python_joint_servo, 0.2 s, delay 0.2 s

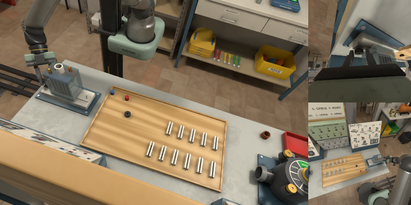R joints 111 46 -33 110 82 66 36, -225 -455 56, 40 -55 -73, 80 60 -1, 36. Torso joints 577. Base. Camera 296 -895 757, -7 59 -81, 95 28 13
arm.servo_j([1.940, 0.795, -0.575, 1.916, 1.437, 1.153, 0.621])
arm.gripper.move(0.036)
torso.move(0.577)
base.move(0.000, 0.000, 0.000)

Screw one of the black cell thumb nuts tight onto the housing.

arm.servo_j([2.001, 0.967, -0.535, 1.501, 1.004, 1.504, 0.440])
